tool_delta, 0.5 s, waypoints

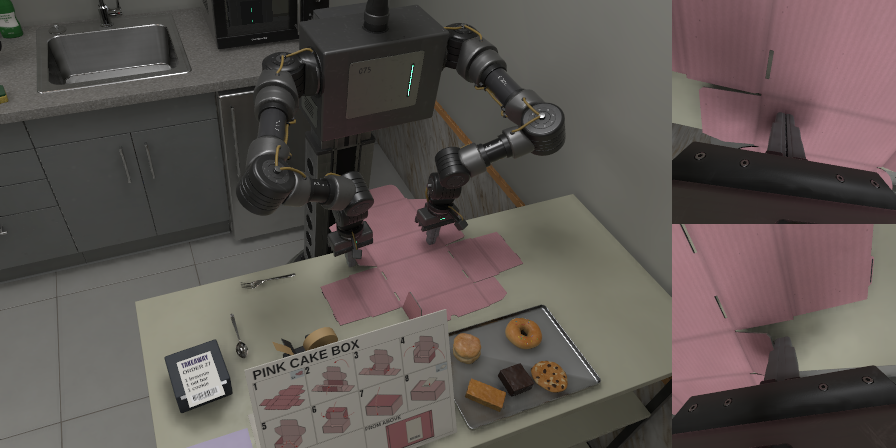R 97 1169 1001, 8 100 4, -91 9 -40, 0. L 332 1179 1102, 0 100 0, -92 0 -40, 0. Base. Camera 1194, 3 71 70, 100 -5 0

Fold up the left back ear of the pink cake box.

R501479477544500500500 L500499505500500500505 B500500500
